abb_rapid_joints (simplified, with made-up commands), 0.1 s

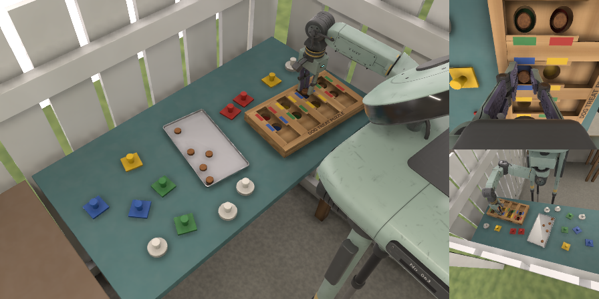R joints 88 103 -80 101 -75 97 -74, 628 -287 59, 0 -1 -100, -100 2 0, 23. Torso joints 569. Base. Camera -24 569 996, 50 -38 -78, -61 -80 0
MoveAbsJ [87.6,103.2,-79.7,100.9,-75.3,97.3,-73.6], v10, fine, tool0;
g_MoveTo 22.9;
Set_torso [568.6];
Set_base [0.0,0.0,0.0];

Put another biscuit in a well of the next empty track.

g_MoveTo 32.0;
Set_base [-0.1,0.0,0.0];
